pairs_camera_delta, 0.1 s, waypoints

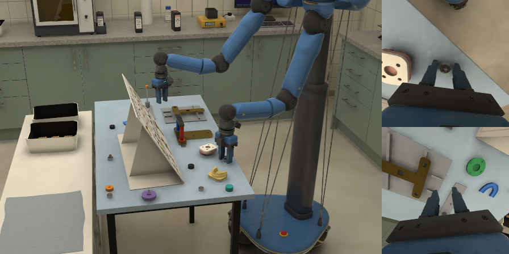R -151 -141 2565, 0 91 42, -70 30 -64, 33. L 154 140 2182, 0 91 42, 65 32 -69, 39. Base. Camera 1065, 0 -91 -42

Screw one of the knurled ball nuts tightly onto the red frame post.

R: position x=+0 y=+0 z=-1 | L: position x=-1 y=-1 z=+0 grip=-38 | base forward=+0 left=+0 turn_left=+0.0
